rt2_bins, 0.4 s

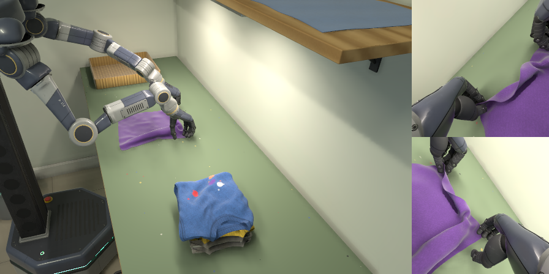R 594 -200 799, -9 -12 -99, 91 40 -13, 36, tips 15 21 124, 21 72 126, 4 72 125, -12 73 121, -28 75 109. L 616 28 796, 0 0 -100, -99 14 0, 0, tips 15 -38 125, 21 -51 126, 4 -48 126, -12 -47 121, -28 -49 109. Base. Camera 336 -1324 1563, 26 79 -56, 95 -31 1

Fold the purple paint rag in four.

0 131 115 128 128 128 125 159 128 128 128 128 128 128 128 128 128 128 128 128 128 128 128 128 128 128 128 128 128 255 128 128 128 128 128 128 128 128 128 128 128 128 128 128 128 128 128 128
